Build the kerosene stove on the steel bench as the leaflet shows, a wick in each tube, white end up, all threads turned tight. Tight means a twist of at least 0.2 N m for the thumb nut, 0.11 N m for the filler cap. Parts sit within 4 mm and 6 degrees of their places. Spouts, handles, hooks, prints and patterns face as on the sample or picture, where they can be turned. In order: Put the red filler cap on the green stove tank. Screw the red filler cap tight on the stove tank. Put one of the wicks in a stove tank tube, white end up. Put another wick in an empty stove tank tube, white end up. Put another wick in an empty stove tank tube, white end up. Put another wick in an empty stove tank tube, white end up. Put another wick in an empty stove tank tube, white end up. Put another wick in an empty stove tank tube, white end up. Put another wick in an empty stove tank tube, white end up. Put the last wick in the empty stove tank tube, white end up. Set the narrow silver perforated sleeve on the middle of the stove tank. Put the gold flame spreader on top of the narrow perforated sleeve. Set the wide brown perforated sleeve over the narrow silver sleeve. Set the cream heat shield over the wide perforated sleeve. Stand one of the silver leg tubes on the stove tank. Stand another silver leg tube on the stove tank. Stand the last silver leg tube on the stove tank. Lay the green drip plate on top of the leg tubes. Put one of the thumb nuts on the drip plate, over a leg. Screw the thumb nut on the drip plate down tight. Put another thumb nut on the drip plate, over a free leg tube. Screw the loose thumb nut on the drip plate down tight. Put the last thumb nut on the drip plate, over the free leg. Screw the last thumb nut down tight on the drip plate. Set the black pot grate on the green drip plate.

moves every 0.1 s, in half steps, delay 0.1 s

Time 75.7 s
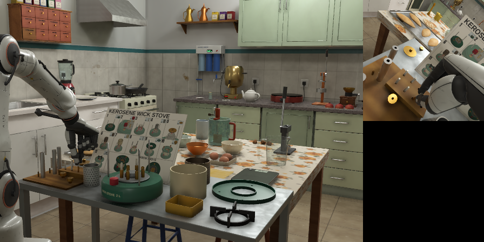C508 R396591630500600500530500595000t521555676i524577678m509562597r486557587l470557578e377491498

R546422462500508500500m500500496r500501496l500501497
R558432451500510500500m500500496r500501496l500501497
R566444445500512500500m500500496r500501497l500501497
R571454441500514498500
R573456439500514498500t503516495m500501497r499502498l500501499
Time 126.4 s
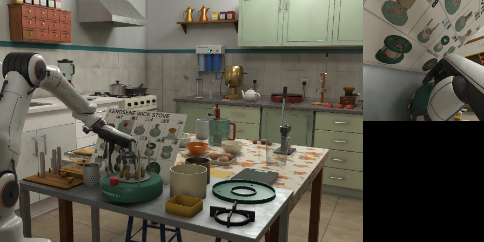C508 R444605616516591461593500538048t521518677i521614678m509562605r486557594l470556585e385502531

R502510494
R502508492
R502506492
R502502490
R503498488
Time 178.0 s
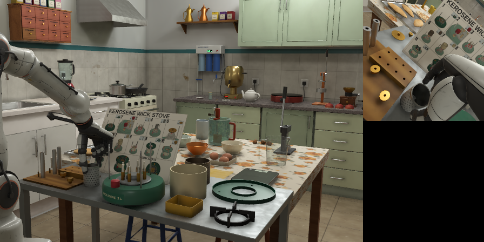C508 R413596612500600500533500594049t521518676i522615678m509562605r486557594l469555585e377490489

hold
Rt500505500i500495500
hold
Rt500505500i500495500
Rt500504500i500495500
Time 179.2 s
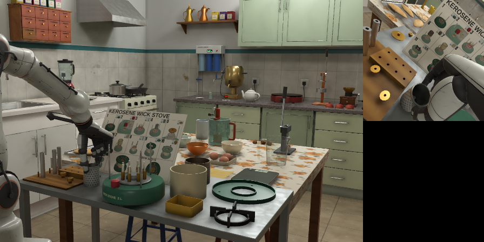C508 R413596612500600500533500594035t521527676i522605678m509562604r486557592l470556583e376490489

Rt501516498i501484498m500500495r500500496l501501496
Rm500500495r500500496l501501497
Ri502484497m500500496r500501496l501501497
R500500500m500500496r500501496l500501497
R500492500m500500496r500501496l500501497
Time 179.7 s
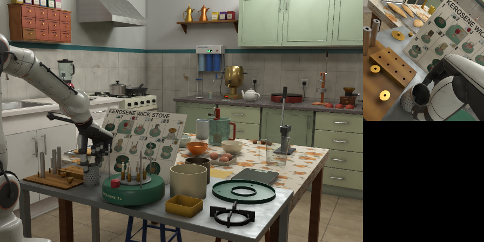C508 R413596612500600500533500594034t521527677i521604678m509561596r486558586l470557577e377490489

R500478500i502485497m500500496r500501496l500501497
R500456498m500501497r500501496l500501497
R500432498
R500412498m500502498r499502498l500501498
R500400498
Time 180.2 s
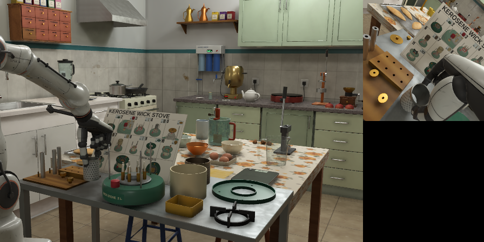C508 R413585612500600500533500594035t521527677i522604678m509562591r486559580l469559573e375490484

R504396498500502500500
R508396494
R519400485498504500500
R533408475498508500500
R550422464500510500500
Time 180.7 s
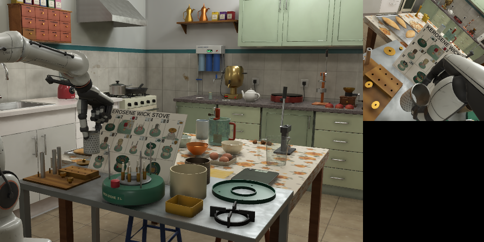C508 R416558610501600500536500593035t521527677i522604678m509563590r486560580l469560572e373490479

R564438455500512500500
R576454447498512500500
R580470444498510500500
R582482442498510500500
R583486440498512498500
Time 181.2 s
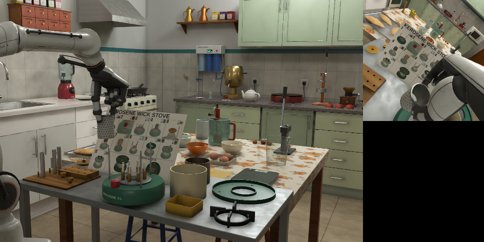C508 R435545597500600501545500589035t521527677i522604678m509563590r486560580l469560572e369491477

R584496442498512498500
R582516442498510498500
R570542451498508498500
R549568466
R527574481498502498500
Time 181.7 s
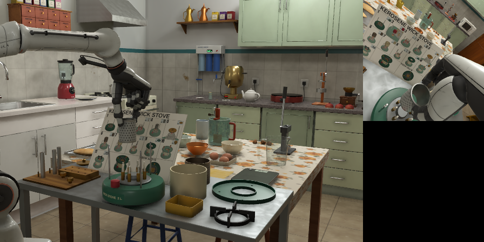C508 R455549583500600500552500585035t521527677i522604678m509563590r486560580l469560572e368491479

R512562491
R502538498
hold
hold
R500498498
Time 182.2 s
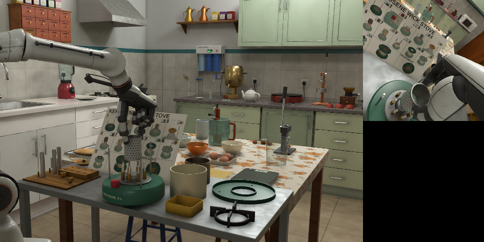C508 R458561581500600500553500585035t521527677i522604678m509563590r486560580l469560572e368490480

hold
R500506500
R502516498498500502500
R502532498
R502548498
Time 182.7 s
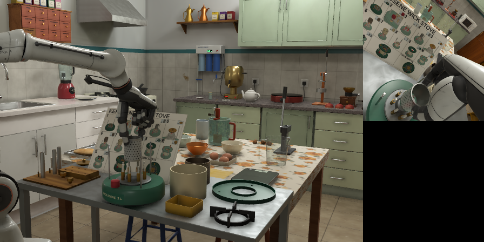C508 R458563581500600499553501585035t521527677i522604678m509563590r486560580l469560572e369490481

R500558500
R500556500
R500544498
R500528498
R500516500
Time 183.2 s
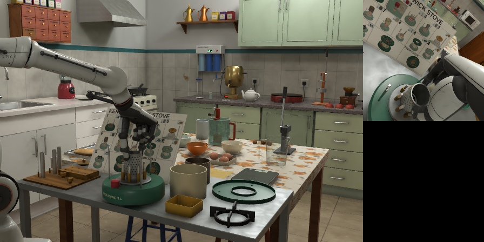C508 R458577581499600499553502585035t521527677i522604678m509563590r486560580l469560572e370490482

hold
R498500498
R498498498
hold
Rt501508499i501492499
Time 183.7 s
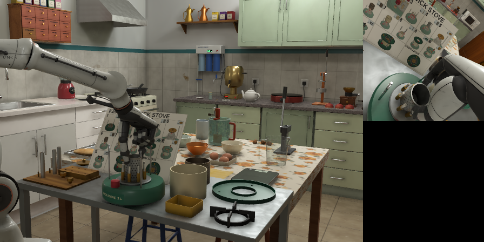C508 R458578581500600499553501585035t521527677i522604678m509563590r486560580l469560572e371490482

R500500500t500499500i500499500
Ri500501500
R500496498t500499500i500501500
R500482498t500499500i500502500
R498460500t500497500i500502500
R491440512t500494500i500507500m500499506r500500504l501498504
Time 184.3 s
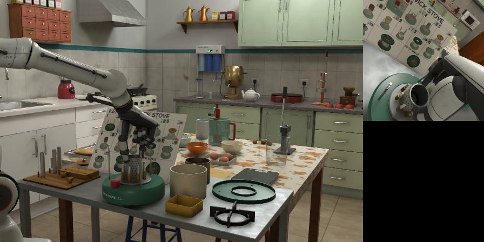C508 R458575581500600499553501585040t521524677i522607678m509563590r486560580l469560572e370490481

R475426533i500506500m500499508r500498505l500498504
R461434558t500497500m500500509r501496506l501497508
R447454576498498498500m500500508r500498507l500499505
R442478587498496498500m500499507r500500506l500501504
R438490589500496498500r500501505l501500502
